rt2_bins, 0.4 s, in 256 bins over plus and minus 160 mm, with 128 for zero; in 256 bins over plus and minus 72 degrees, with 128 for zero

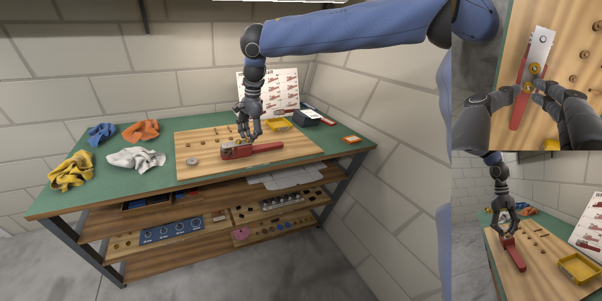R 762 -190 111, 0 0 -100, 93 36 0, 22, tips 0 -23 177, 15 22 178, -15 21 178. Camera 143 -16 511, 79 -9 -60, -12 -99 0

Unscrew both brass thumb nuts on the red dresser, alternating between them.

0 128 130 120 129 128 78 235 128 132 128 128 124 128 128 124 128
